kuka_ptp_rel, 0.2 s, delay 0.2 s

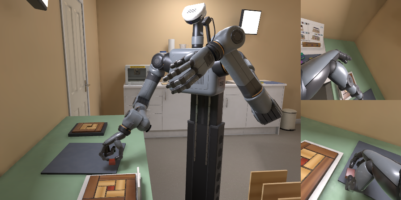R joints 10 27 -42 100 -12 -75 109, 561 -151 52, 27 28 -92, 64 -77 -5, 12, tips 16 25 108, 25 64 110, 6 44 67, -13 41 59. L joints 28 40 3 127 56 -86 99, 585 180 469, 25 -87 -43, -84 -42 35, 96, tips 17 13 122, 29 -106 123, 6 -107 125, -18 -107 121. Torso joints 799. Base. Camera 1163 552 524, -77 -61 -20, -62 78 0

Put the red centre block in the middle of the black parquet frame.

R: PTP_REL {A1 -1.20, A2 1.16, A3 0.81, A4 1.55, A5 0.34, A6 0.23, A7 -0.55}
R: GRIP(0.0)
L: PTP_REL {A1 0.00, A2 0.00, A3 -0.03, A4 0.10, A5 -0.04, A6 -0.04, A7 0.08}
